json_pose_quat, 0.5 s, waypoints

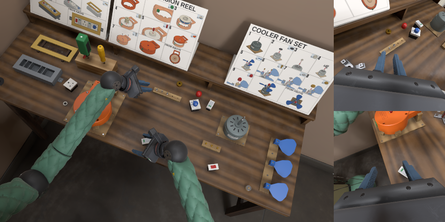R 670 -24 101, 7 72 -69, 99 -11 -1, 72. L 932 68 100, 55 -55 -63, -71 -71 0, 22. Base. Camera 350 -184 1201, 42 10 -90, 41 -91 9
{"right": {"position": [0.670, -0.024, 0.101], "rotation": [0.265, -0.685, -0.613, -0.292], "gripper": 0.072}, "left": {"position": [0.932, 0.068, 0.100], "rotation": [0.162, 0.834, -0.345, 0.398], "gripper": 0.022}, "base": [0.000, 0.000, 0.000]}

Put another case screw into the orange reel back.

{"right": {"rotation": [0.264, -0.684, -0.614, -0.292], "gripper": 0.071}, "left": {"position": [0.968, 0.001, 0.072], "rotation": [0.171, 0.827, -0.368, 0.390]}}
